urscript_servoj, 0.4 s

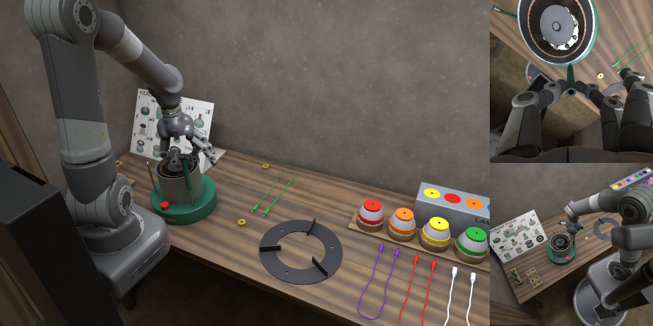R joints -26 7 -8 131 -14 49 49, 424 113 1060, 1 -2 -100, 72 -69 2, 11, tips 0 -19 175, 30 95 176, 0 15 177, -30 95 176. Torso joints 834. Base. Camera -260 -678 1764, 64 50 -58, 57 -82 -8
servoj([-0.4524, 0.1199, -0.1384, 2.2817, -0.2370, 0.8562, 0.8632])
rq_move(236)
set_thumb([0.000, -0.019, 0.175])
set_index([0.030, 0.095, 0.176])
set_middle([0.000, 0.015, 0.177])
set_ring([-0.030, 0.095, 0.176])
set_torso([0.834])
set_base([0.000, 0.000, 0.0000])

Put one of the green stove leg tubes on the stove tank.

servoj([-0.4418, 0.2198, -0.1315, 2.3191, -0.1711, 0.6897, 0.8938])
rq_move(255)
set_thumb([0.000, -0.007, 0.171])
set_middle([0.000, -0.003, 0.170])
set_base([0.000, 0.000, 0.0001])
